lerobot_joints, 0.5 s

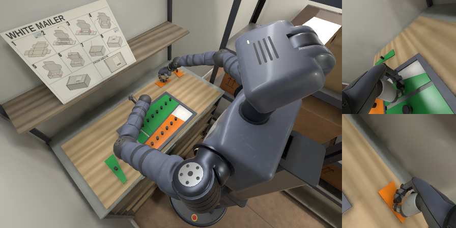R joints 67 42 -94 52 94 -27 -8, 681 -356 32, 0 0 -100, 97 26 0, 13, tips 15 30 125, 24 57 126, 7 59 126, -10 41 66, -22 39 59. L joints 61 8 -88 68 48 -113 151, 521 99 42, -4 1 -100, 1 -100 -1, 6, tips 15 -34 124, 24 -56 125, 6 -56 125, -10 -43 56, -22 -42 51. Torso joints 826. Base. Camera 82 324 889, 34 -45 -83, -78 -62 1
{"right_j1.pos": 66.9, "right_j2.pos": 42.2, "right_j3.pos": -94.4, "right_j4.pos": 52.2, "right_j5.pos": 94.1, "right_j6.pos": -26.9, "right_j7.pos": -8.2, "right_grip.pos": 13, "right_thumb_x.pos": 14.9, "right_thumb_y.pos": 30.4, "right_thumb_z.pos": 125.0, "right_index_x.pos": 23.6, "right_index_y.pos": 57.4, "right_index_z.pos": 126.0, "right_middle_x.pos": 6.6, "right_middle_y.pos": 59.3, "right_middle_z.pos": 125.5, "right_ring_x.pos": -10.2, "right_ring_y.pos": 40.5, "right_ring_z.pos": 66.3, "right_little_x.pos": -21.7, "right_little_y.pos": 39.3, "right_little_z.pos": 59.4, "left_j1.pos": 61.3, "left_j2.pos": 7.9, "left_j3.pos": -87.8, "left_j4.pos": 67.9, "left_j5.pos": 48.4, "left_j6.pos": -112.6, "left_j7.pos": 150.8, "left_grip.pos": 7, "left_thumb_x.pos": 14.6, "left_thumb_y.pos": -34.5, "left_thumb_z.pos": 124.0, "left_index_x.pos": 23.6, "left_index_y.pos": -55.5, "left_index_z.pos": 125.1, "left_middle_x.pos": 5.9, "left_middle_y.pos": -56.0, "left_middle_z.pos": 125.3, "left_ring_x.pos": -9.7, "left_ring_y.pos": -43.0, "left_ring_z.pos": 55.8, "left_little_x.pos": -22.0, "left_little_y.pos": -42.0, "left_little_z.pos": 51.1, "t1.pos": 826.4, "forward.pos": 0.0, "left.pos": 0.0, "turn_left.pos": 0.0}

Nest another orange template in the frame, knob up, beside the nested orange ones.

{"right_j1.pos": 66.9, "right_j2.pos": 42.1, "right_j3.pos": -94.4, "right_j4.pos": 52.0, "right_j5.pos": 94.1, "right_j6.pos": -26.9, "right_j7.pos": -8.3, "right_grip.pos": 0, "right_thumb_x.pos": 16.3, "right_thumb_y.pos": 46.8, "right_thumb_z.pos": 120.1, "right_index_x.pos": 22.3, "right_index_y.pos": 47.7, "right_index_z.pos": 123.0, "right_middle_x.pos": 5.6, "right_middle_y.pos": 51.4, "right_middle_z.pos": 122.3, "right_ring_x.pos": -10.2, "right_ring_y.pos": 40.5, "right_ring_z.pos": 63.8, "right_little_x.pos": -20.7, "right_little_y.pos": 39.3, "right_little_z.pos": 56.4, "left_j1.pos": 61.1, "left_j2.pos": 6.3, "left_j3.pos": -87.7, "left_j4.pos": 66.3, "left_j5.pos": 48.1, "left_j6.pos": -112.6, "left_j7.pos": 150.9, "left_grip.pos": 0, "left_thumb_x.pos": 15.5, "left_thumb_y.pos": -47.6, "left_thumb_z.pos": 120.0, "left_index_x.pos": 22.0, "left_index_y.pos": -49.3, "left_index_z.pos": 122.7, "left_middle_x.pos": 5.7, "left_middle_y.pos": -49.0, "left_middle_z.pos": 122.1, "left_ring_x.pos": -10.2, "left_ring_y.pos": -42.5, "left_ring_z.pos": 56.0, "left_little_x.pos": -21.5, "left_little_y.pos": -41.6, "left_little_z.pos": 51.3, "t1.pos": 826.4, "forward.pos": 0.0, "left.pos": 0.0, "turn_left.pos": 0.0}
